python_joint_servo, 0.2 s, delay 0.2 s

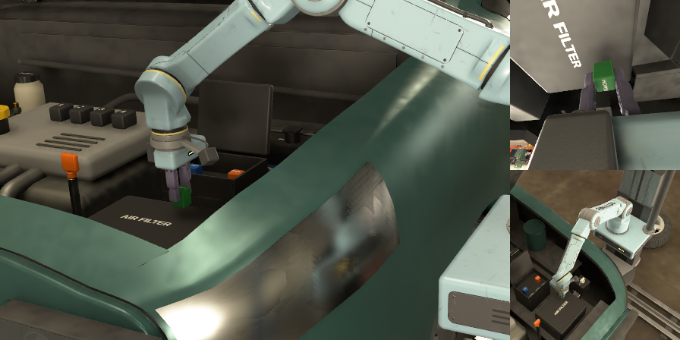R joints 0 59 12 69 -29 62 -3, 701 66 192, -1 0 -100, 0 -100 0, 24. Torso joints 459. Base. Camera -132 1188 724, 48 -81 -34, -87 -49 -6
arm.servo_j([0.002, 1.036, 0.207, 1.205, -0.512, 1.087, -0.056])
arm.gripper.move(0.024)
torso.move(0.459)
base.move(0.000, 0.000, 0.000)

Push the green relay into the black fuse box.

arm.servo_j([0.111, 1.012, 0.205, 1.139, -0.530, 1.196, -0.224])
arm.gripper.move(0.000)
